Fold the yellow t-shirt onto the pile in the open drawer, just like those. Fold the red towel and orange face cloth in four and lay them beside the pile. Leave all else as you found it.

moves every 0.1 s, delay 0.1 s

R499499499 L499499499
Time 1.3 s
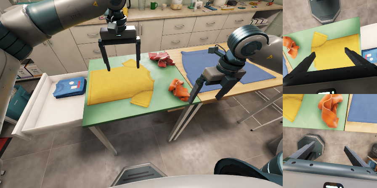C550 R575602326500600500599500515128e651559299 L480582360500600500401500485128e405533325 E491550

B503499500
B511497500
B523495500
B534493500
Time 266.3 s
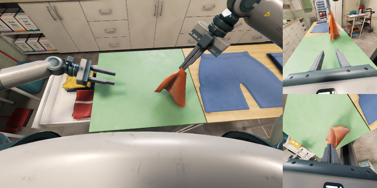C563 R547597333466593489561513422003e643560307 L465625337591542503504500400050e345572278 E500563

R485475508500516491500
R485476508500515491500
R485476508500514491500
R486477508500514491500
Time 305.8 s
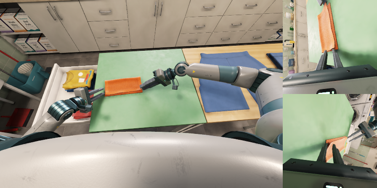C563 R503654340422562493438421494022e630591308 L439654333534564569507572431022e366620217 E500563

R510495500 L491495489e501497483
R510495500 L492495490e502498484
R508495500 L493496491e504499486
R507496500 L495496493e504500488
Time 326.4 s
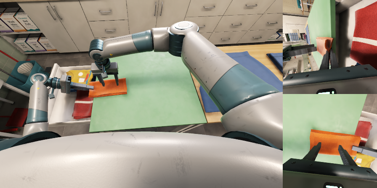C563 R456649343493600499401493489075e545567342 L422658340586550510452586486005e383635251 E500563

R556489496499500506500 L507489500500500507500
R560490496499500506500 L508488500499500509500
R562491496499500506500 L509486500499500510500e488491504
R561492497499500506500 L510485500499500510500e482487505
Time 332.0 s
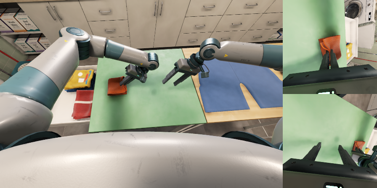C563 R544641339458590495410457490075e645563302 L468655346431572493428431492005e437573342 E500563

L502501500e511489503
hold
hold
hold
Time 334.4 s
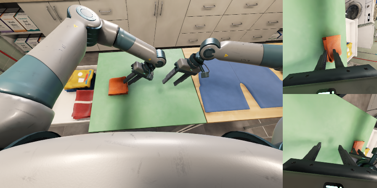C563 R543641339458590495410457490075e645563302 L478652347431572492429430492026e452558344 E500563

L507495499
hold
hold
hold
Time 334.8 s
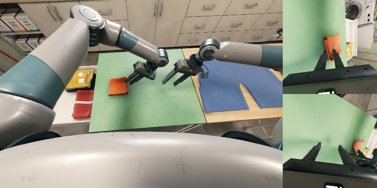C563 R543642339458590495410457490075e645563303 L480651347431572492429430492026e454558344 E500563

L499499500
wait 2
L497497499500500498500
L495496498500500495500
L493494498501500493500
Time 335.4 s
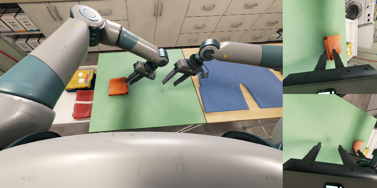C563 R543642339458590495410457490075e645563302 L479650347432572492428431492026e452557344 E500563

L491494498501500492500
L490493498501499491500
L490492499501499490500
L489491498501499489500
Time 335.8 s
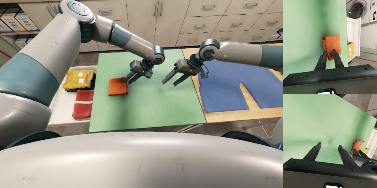C563 R543642339458590495410457490075e645563302 L477649347439579493422438491026e443553345 E500563

L488491498501499488500
L486490498501499488500
R498499499500500500494 L484490498501499487500
R494499499500500499500 L483491498501499486500
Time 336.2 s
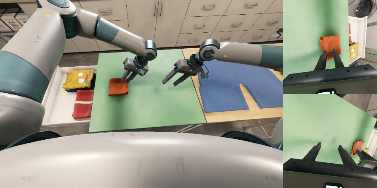C563 R544642339458590495410457490075e645563302 L473646347450586493414449489026e429549345 E500563

R489499499500500498494 L482492497501499485500
R483499500500500497500 L481493498501499484500
R480499500500500497494 L479494497501499484500
R477499501501500496500 L478496498501499483500
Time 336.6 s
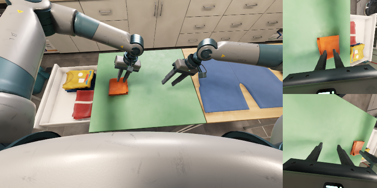C563 R540642339459591495409459490057e642564307 L468643346465594494407465488026e411546341 E500563

R476500500501500496494 L476498497501499483500
R473500501501501496500 L474500497501499481500
R471500501500501496494 L471500497502499481500
R469499501501501495500 L468500497502499480500
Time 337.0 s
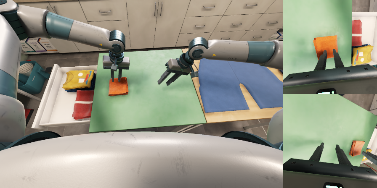C563 R532642340463593496408463490045e634565314 L460643346485599495402484487026e389547331 E500563

R468499501501500495494 L466500497502499480500
R468500501501500494500 L465500496502499479500
R467500501501500494494e460499530 L463500496502499479540
R466501502501501494500e458498530 L463499496502499479540e441508436
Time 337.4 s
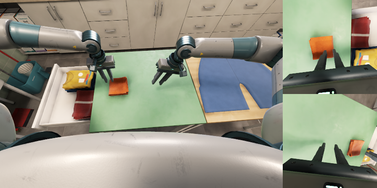C563 R522642341469595496405469490033e623566324 L449643345508600497401508486026e366550314 E500563

R466500502501501494494 L463498497502499479540e448506437
R466500502501501494500 L465498496502499479516
R466500502500500494494 L468499496502499479500
R466501502500500494500 L471499496502499479500
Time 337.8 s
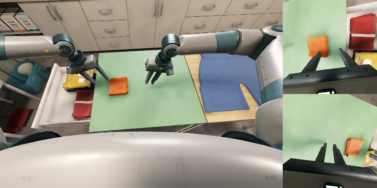C563 R511642342476597497403476491021e609564333 L437642344532595499406532485078e350552293 E500563

R467501503501500494494 L474499496502499480500
R468501502501501494500 L477501497502499480500
R469501502501501494494 L478504496502499481500
R470501502501501494500 L480510496502499482500
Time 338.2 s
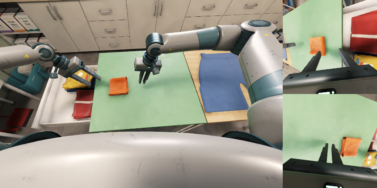C563 R500642343483599498402483491008e594564339 L429643343553585501416553485078e343555278 E500563

R472501502501500494500 L481513496502499483500
R478500501501500495500 L486513497501499487500
R485500500 L491510498501499491500
R490499500501501498500 L496507498501499494500
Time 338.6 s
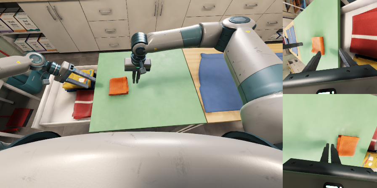C563 R491643344490599499401490492009e582563342 L423647342568573503428568485078e342559272 E500563

R493499500500500498503 L499506498501500495500e501512498
R493499500500500498503 L500505498501500495500e501520494
R492500500500500498497e485496503 L498506498500500495500e501526489
R492500500 L498506498500500495500e502532487
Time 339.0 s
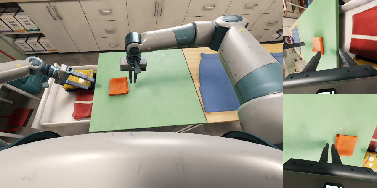C563 R488643344492600499401492492004e577563343 L422649342572569504432572485078e341564270 E500563

R492500500501500499500 L498505499500500495500e504535487
R493500500 L499505499501500495500e505537485
R493500500501500499500 L500505499501499495500e506537485
R493501500500500499500 L500505499501499495500e508538485
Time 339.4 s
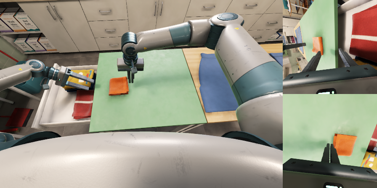C563 R485643344493600499401493492004e573562344 L421651342576564504437576485078e343575265 E500563

R493501500500500498500 L499505499501499496500e509538485
R490503500 L501506499501499495500e513544486
R486505501500500498500 L502509500501499494500e517549485
R484507501501500498500 L504511500500499493500e521552487
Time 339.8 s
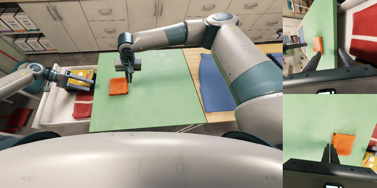C563 R482644345495600499400495492004e568562344 L421654342580560505441579486078e346588259 E500563

R484509502501501497500 L506512501500499494500e524550490
R486509501 L508511501501500494500e524545493
R487508501500500498500 L510510502501500495500e524541496
R489507500500500498500 L510509502501500495500e524536498
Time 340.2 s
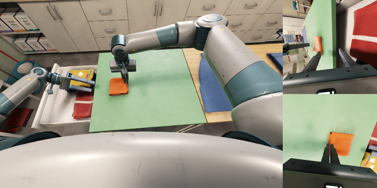C563 R477647345498600500400498493004e561564344 L422658342584554506447584486078e353604256 E500563

R490506500 L511508502500499496500e523532499
R493505500 L508506501500499497500e517523500
Le510514501
R500500499501500500500
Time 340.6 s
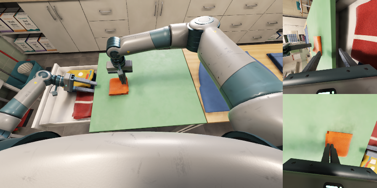C563 R474650346500600499400500493004e557565344 L425661343586550506451586485078e359612255 E500563

R501499499
hold
hold
hold
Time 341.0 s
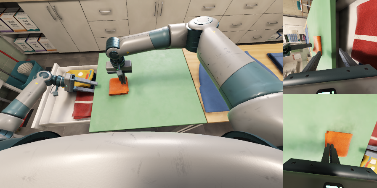C563 R473650346500600500400500493004e557565344 L425661343587550507452586485078e359612255 E500563

hold
R502499499 L502498499
R503499499 L503498499
hold
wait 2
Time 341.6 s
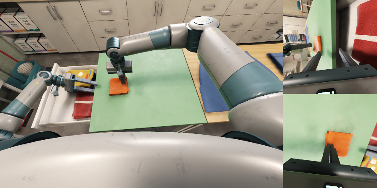C563 R474650346500600500400500493004e557565344 L426660343586550507452586485078e359612255 E500563

hold
R500501499
R500503499
R500505499
R500506499
R500507499
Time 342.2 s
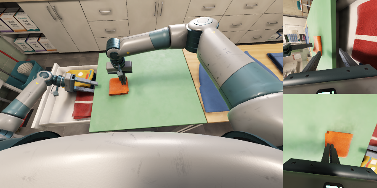C563 R474651346500600500400500493004e557566343 L426660343587550507452586485078e359612255 E500563

R500507499
R500506499
R501506499
R501505499
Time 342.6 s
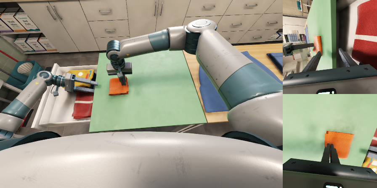C563 R473653346500600500400500493004e556568343 L426660343587550507452586485078e359612255 E500563

R501505499
R501505499
R501505499
R501505499500500500497
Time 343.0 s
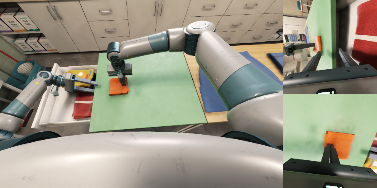C563 R473656346500600500400500493004e556569343 L426660343587550507452586485078e359612255 E500563

R501505499
R501505499500500500506
R501506499
R501499499
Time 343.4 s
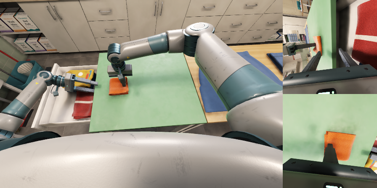C563 R473657346500600500400500493001e556570343 L426660343586550507452586485078e359612255 E500563

hold
hold
hold
hold
hold
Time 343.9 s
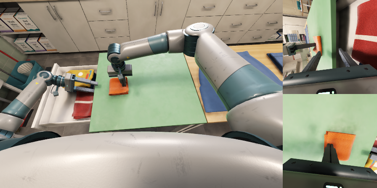C563 R473657346500600500400500493001e556570343 L426660343587550507452586485078e359612255 E500563

hold
R499500499
R496500499
R492500498
R489500498
R487500498
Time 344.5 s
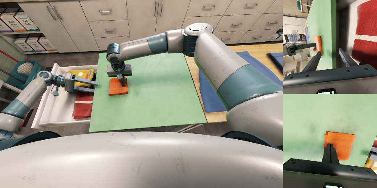C563 R472657346501600500400501493002e554570343 L426660343586550507452586485078e359612255 E500563

R485500498
R483500498
R482500498
R480500497
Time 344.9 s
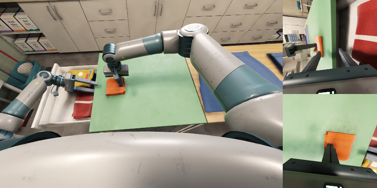C563 R467657346501600500400501493002e548570342 L426660343586550507452586485078e359612255 E500563

R479500497
R478500497
R477500497
R477500497
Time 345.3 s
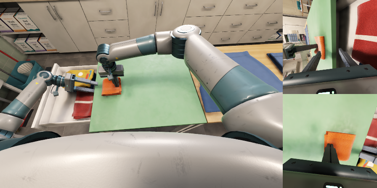C563 R460657345501600500400501493002e541571341 L426660343586550507452586485078e359612255 E500563

R477500497
R477500497
R477500497
R478500497
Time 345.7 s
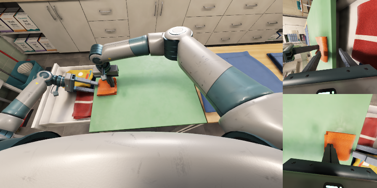C563 R452657345501600500400501493002e534571339 L426660343586550507452586485078e359612255 E500563

R479500497
R481500497
R482500497
R484500498
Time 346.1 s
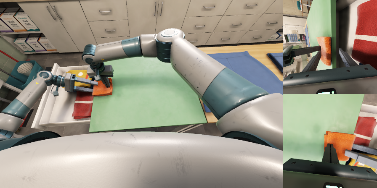C563 R445657344501600500400501493002e527572336 L426660343586550507452586485078e359612255 E500563

R485500498
R487500498
R489500498
R492500498
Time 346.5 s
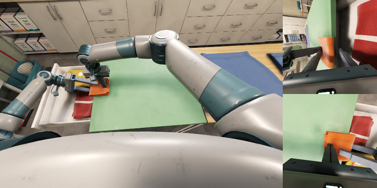C563 R441657344501600500400501493002e523572335 L426660343586550507452586485078e359612255 E500563

hold
hold
hold
L500497499500500500494
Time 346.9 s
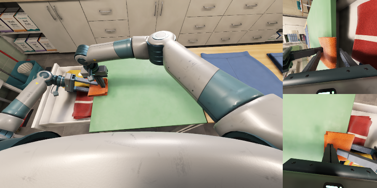C563 R439657344501600500400501493002e522572334 L426660343586550507452586485078e359612255 E500563

L499496498
L497494498500500500494
L497494497
L496494498500500500494
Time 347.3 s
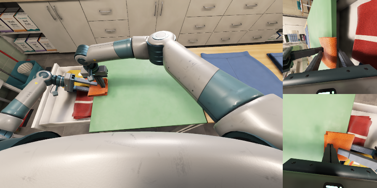C563 R439657344501600500400501493002e521572334 L425659343587550507452586485066e359611255 E500563

L497494498
L496495498500500500494
L496497498
L496499497500500501494
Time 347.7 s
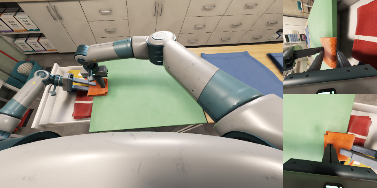C563 R439657344501600500400501493002e521572334 L424658343587550507452586485054e358610254 E500563

L497501497
L497502498500500500494e503504500
L497502498e506507500
L498501499500500500494e506507501
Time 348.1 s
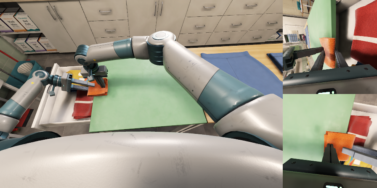C563 R439657344501600500400501493002e522572334 L422659342586550507451586485042e358611254 E500563

hold
L501499499500500500494
hold
L501499499500500500494
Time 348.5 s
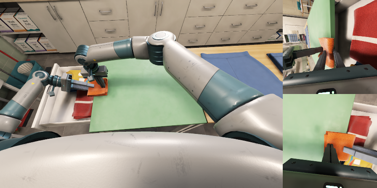C563 R439657344501600500400501493002e522572334 L422659342586550506451586485030e359612253 E500563

hold
L501499499500500500494
hold
L500500499500500500494
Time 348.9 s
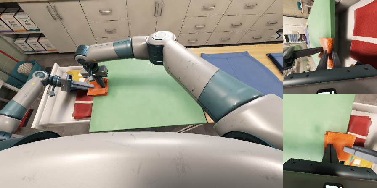C563 R439657344500600500400500493002e521572334 L422659342587550506452586485019e359612254 E500563

L500500499
L500500499500500501495
hold
L500499499500500501495
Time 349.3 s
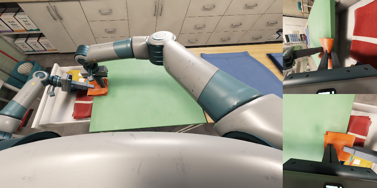C563 R439657344500600500400500493002e521572334 L422659342587550506452586485013e359612254 E500563

hold
hold
R502497499 L500500499
R502494499
R502491499
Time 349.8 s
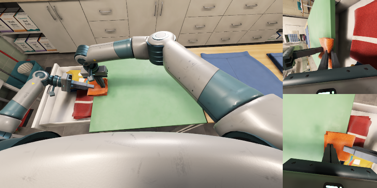C563 R439657344500600500400500493002e522572334 L422659342587550506452586485012e359612254 E500563

R503490499
R503488499
R504487499 L500499499
R504486499 L500497499
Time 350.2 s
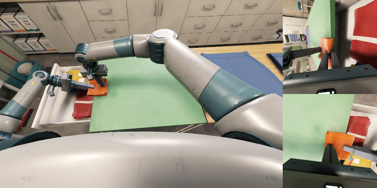C563 R439654344500600500400500493002e523570335 L422659342587550506452586485012e359612254 E500563

R506486499500500501500 L499494499
R509486498500500502500 L498490499
R513486497500500503500 L498488499500499500500
R519486495501500503500 L497486499
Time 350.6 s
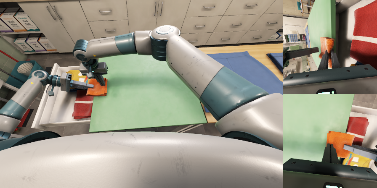C563 R441650344499600500400499493002e527567337 L422657342586550506451586485012e358611253 E500563

R525485494501500503540 L497485499500499500500
R532485491501500503540 L496485499500499500500
R539485490500500504540 L495485498500499500500
R546485489500500504540 L494484498500498500500
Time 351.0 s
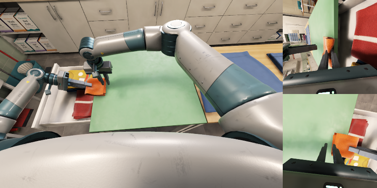C563 R449645342495600501400496493042e539565341 L420653342586550507451586484012e356608252 E500563

R551485487500500504540 L494483498
R554485486500500504524 L493483498
R556486485500500504500 L492484498500498500500
R557486486500500504500 L490485498499495501500
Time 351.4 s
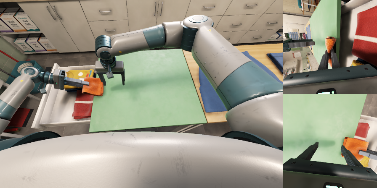C563 R465640338490599502401490493100e559563344 L418648342586550509451586483012e353605251 E500563

R556486486500500503500 L489485499499491502500
R554486486500500504500 L487485499499488503500
R551487487500500504500 L484485498498485503500
R550488487501500504500e558495490 L482485497498484503500
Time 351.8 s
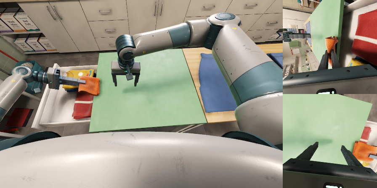C563 R483636333485599503401485492100e580562343 L413643341583553517451584477012e349599244 E500563

R550488488501500504500e557494487 L480485496498483503500
R550488488501500504500e558491485 L479485495498483503500
R549489488500500504500 L478486494497482503500
R549489488500500504500 L477487494497482503500
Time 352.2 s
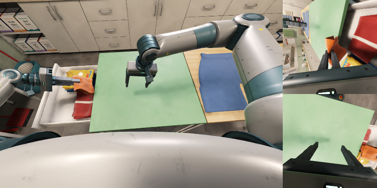C563 R499632330480598504402480492100e599559338 L406639341577556531454582466012e344589234 E500563

R547489488500500504500 L476488494498481504500e492472471
R547490489500500504500 L475491493498482504500
R546491488500500504500 L475493493498481504500
R544492489500500504500 L475496493497481504500
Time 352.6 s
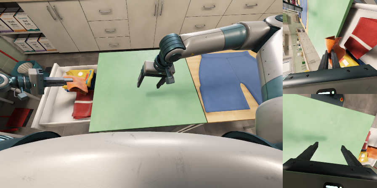C563 R515628326475597505403476492100e618558329 L398635339566560544458579454012e342581224 E500563

R542492489501500503500 L475498493497480504500
R540493490501500503500e544492465 L475500493497480504500
R538493491501500503500 L474501493498480504500
R536494491500500503500 L473501493498480504500e507503476
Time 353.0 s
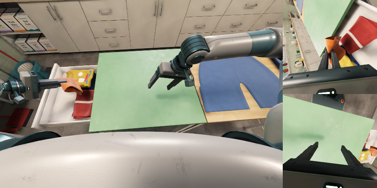C563 R528626323471596505404472492100e634556317 L389635337552565556467575443012e343580215 E500563

R534494492500500503500 L473502492498481504500e511512476
R531495492 L472502492497481504500e512516478
R528495494500500502500 L473503492497481504500e511513481
R525496494500500502500 L474504493497481504500e509510484
